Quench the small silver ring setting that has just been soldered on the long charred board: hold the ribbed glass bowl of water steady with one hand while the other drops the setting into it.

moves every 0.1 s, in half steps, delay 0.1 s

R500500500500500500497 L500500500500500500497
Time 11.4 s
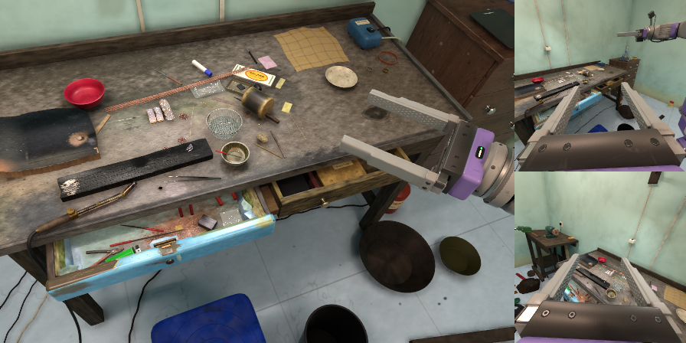C553 R534579329414507551551494586080e632566204 L468608240541507591591487460080e541576168

R496508507498500499500 L499504510498498499500
R492520522495502496491 L499508526496494499489
R484538544491504495500 L502514551490490499500
R475556565488506493493 L504522573484486497493
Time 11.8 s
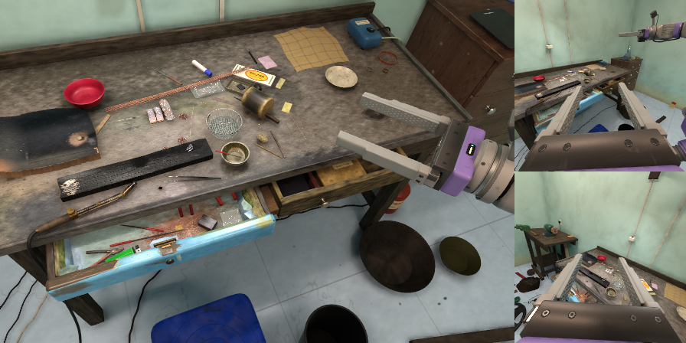C553 R532584334415511552552496585069e630563209 L468610246538510592592485464069e543575169

R470566577485508490500 L502526588483482496500
R470568577484508492492 L501528589483482496492
R471568575484508492500 L501528587483482496500
R473568576483510489493 L501528587483480496492
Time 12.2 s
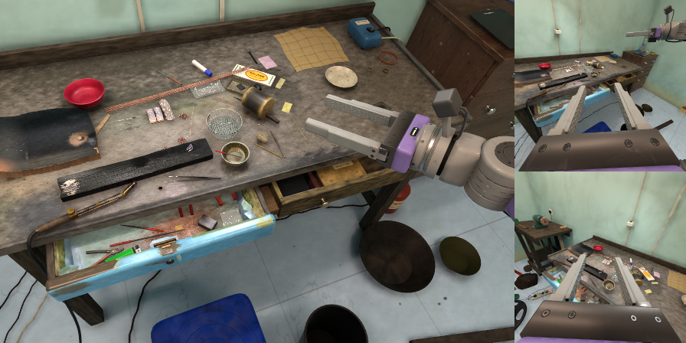C553 R525599351419522555557502582054e621560227 L468616266526521594595478479054e546574173

R472568578483508489500 L502528588484480497500
R470566577485508490492 L504528586484482497493
R471566575485508490500 L502528585483482496500
R473568573483508489493 L502528585481482497492
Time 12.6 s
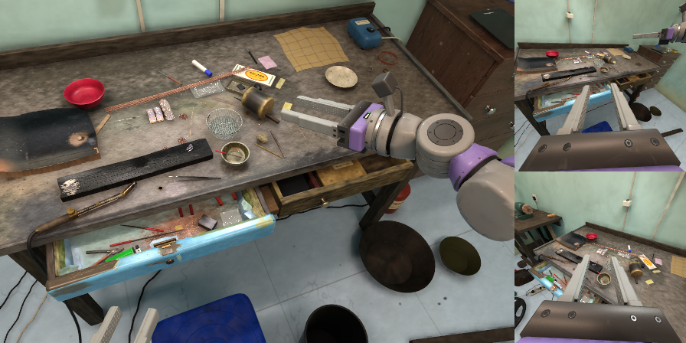C553 R519612366424533556561507579039e614560241 L469622283515531594596474493039e548574177

R473568576483508489500 L504528586481482497500
R473568576485508490500 L502530585483480496500
R473568573485508490500 L502530585483480496500
R471568572484510492500 L502532585484482497500
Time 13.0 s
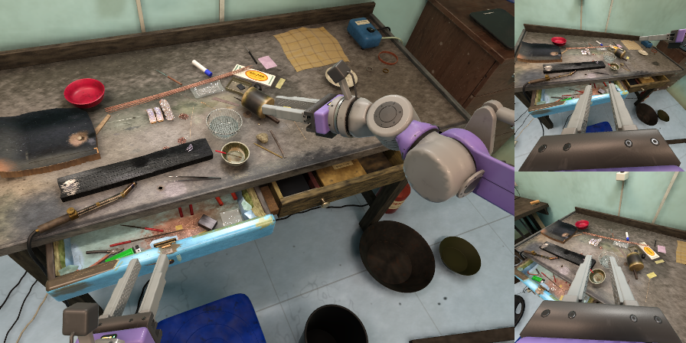C553 R512629385431547556567512573032e601567263 L469629304502545589595471512031e548577186

R471570572484510492500 L502534582484482497500
R474572572485508490500 L502534582483482496500
R474570572485508490500 L503536581483482496500
R472570571485508490500 L504540579481480497500
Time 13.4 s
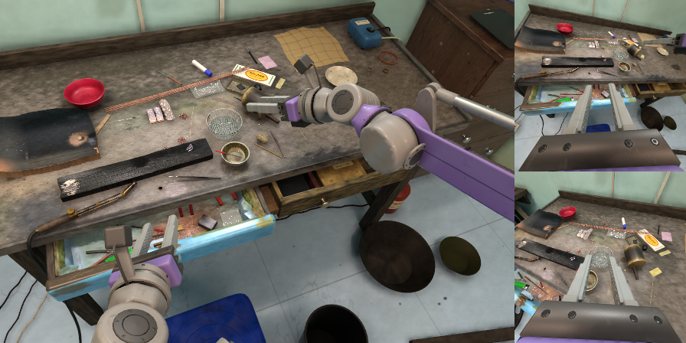C553 R506645401439558553573515567032e593579280 L470637323492557582591471528031e545585197

R475570565485508490500 L504540576484482497500
R478566560486506491500 L502538569487484497500
R484550547489506494500 L502530551488486498500
R490532531493504496500 L503520531493492499500
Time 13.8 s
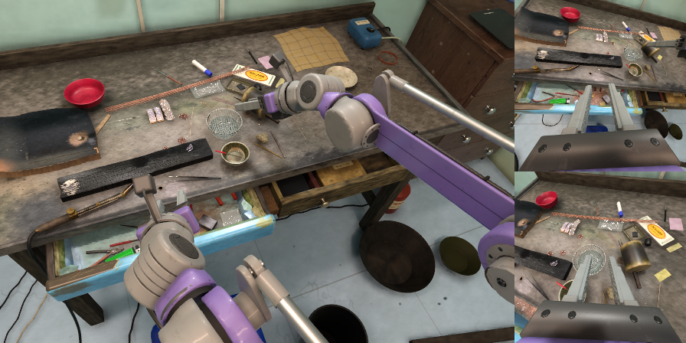C553 R501659414445567550577517562032e586596294 L470645337484566574587473542031e544597209

R494514513 L501510514496496499500
R499504504 L499504507
hold
hold
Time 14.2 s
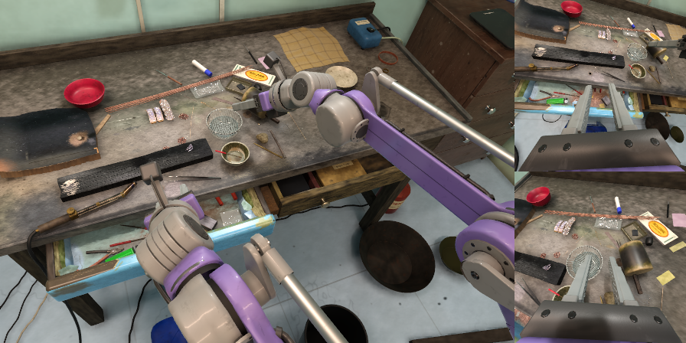C553 R500661416446568549577517561032e585599296 L470646340483567572586474544031e544601212

hold
R495508503500500500495
R492518506500500500490
R488526511
R488532511
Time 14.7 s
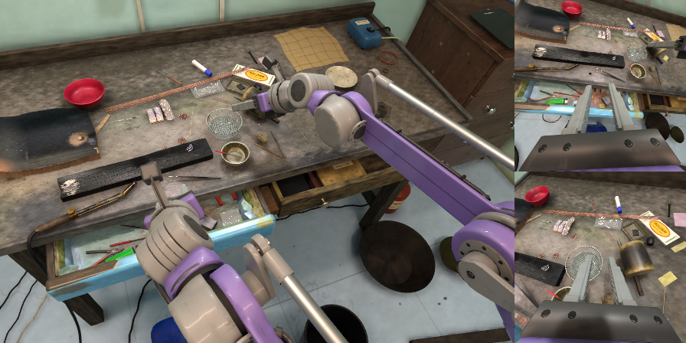C553 R499663417446568549577517561022e584603298 L470646340483567572586474544031e544600212

R490538509
R493538505
R496526502
R500516500
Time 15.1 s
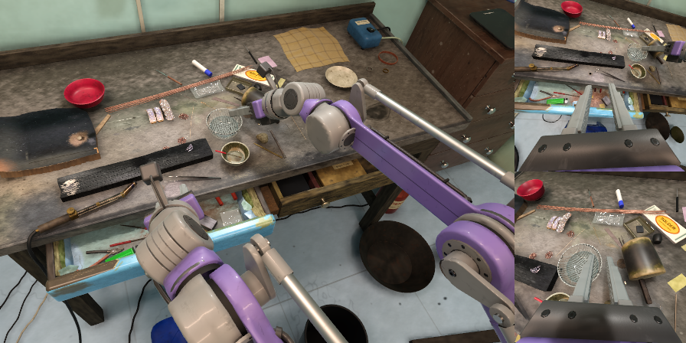C553 R497671419446568549577517561022e583608300 L470646340483567572586474544031e544600212

R500508500
R500502500
hold
R500500500500500500478
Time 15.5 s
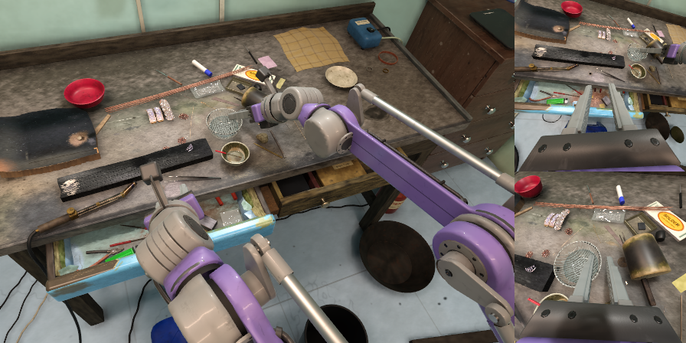C553 R497673419446568549577517561022e583608300 L470646340483567572586474544031e544600212

hold
hold
hold
hold
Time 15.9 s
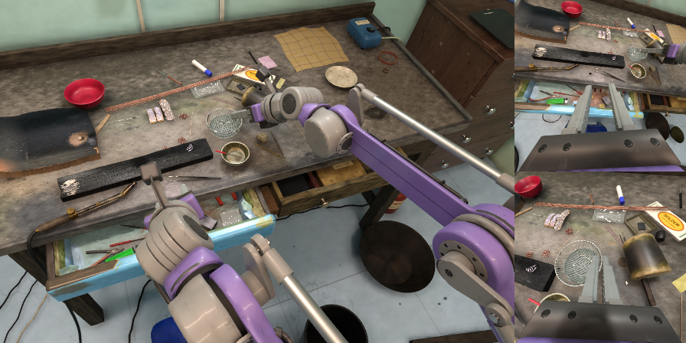C553 R497672419446568549577518561006e583608300 L470646340483567572586474544031e544600212

hold
hold
hold
hold
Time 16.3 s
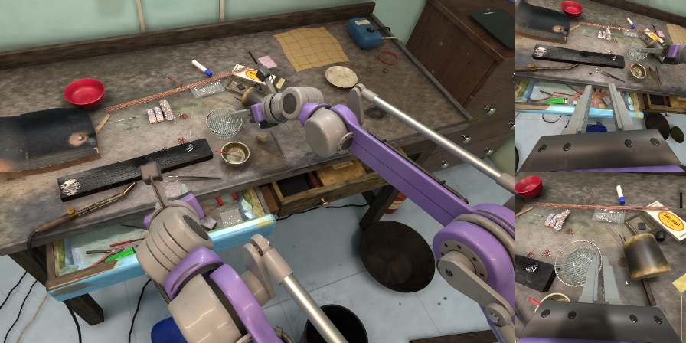C553 R497673419446568549577518561006e583608300 L470646340483567572586474544031e544600212

hold
R500492500
R500480500500496500500
R498464499500492500500
